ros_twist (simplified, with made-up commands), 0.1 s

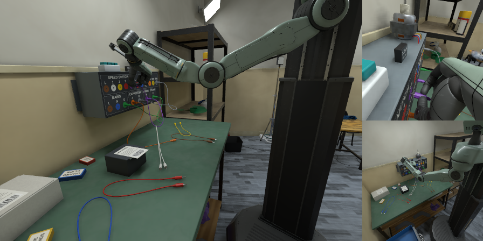R 401 -682 1110, 5 -47 -88, -97 -23 7, 0, tips 22 42 129, 25 67 131, 8 54 77, -14 52 68. Base. Camera 868 90 1173, -69 -67 -28, -69 73 -3

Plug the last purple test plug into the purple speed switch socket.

twist: {linear: {x: 0.000, y: 0.000, z: 0.000}, angular: {x: 0.00, y: 0.00, z: 0.00}}
gripper: {position: 0.000}
thumb: {thumb_x: 0.010, thumb_y: 0.030, thumb_z: -0.010}
index: {index_x: 0.010, index_y: -0.020, index_z: -0.010}
middle: {middle_x: 0.000, middle_y: 0.000, middle_z: -0.014}
ring: {ring_x: 0.000, ring_y: 0.000, ring_z: 0.000}
cmd_vel: {linear: {x: 0.000, y: 0.000}, angular: {z: 0.00}}
